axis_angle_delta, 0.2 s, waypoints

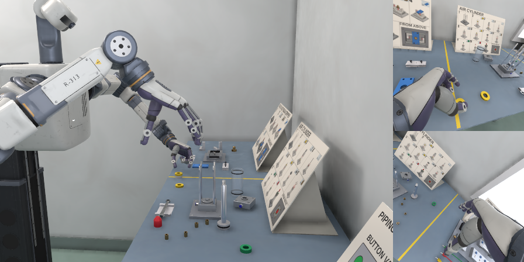R 500 -371 337, 0 0 -100, 99 17 0, 96, tips 15 -12 123, 21 106 124, 4 106 125, -13 107 122, -28 104 102. L 431 336 56, 5 -74 -67, -100 -6 -1, 29, tips 15 -16 124, 15 -77 126, 6 -43 75, -10 -40 67, -22 -39 60. Base. Camera 629 -1146 517, -9 98 -20, 100 9 -1

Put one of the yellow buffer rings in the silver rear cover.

right position: 0.0 0.0 0.0; thumb: 0.0 0.0 0.0; index: 0.0 0.0 0.0; middle: 0.0 0.0 0.0; ring: 0.0 0.0 0.0; little: 0.0 0.0 0.0
left position: -1.4 0.1 -0.3; rotation: -0.57 0.11 -0.81 3.9; thumb: 0.0 0.0 0.0; index: 0.0 0.0 0.0; middle: 0.0 0.0 -0.1; ring: 0.0 0.0 0.0; little: 0.0 0.0 0.0
base: 0.0 0.0 0.0
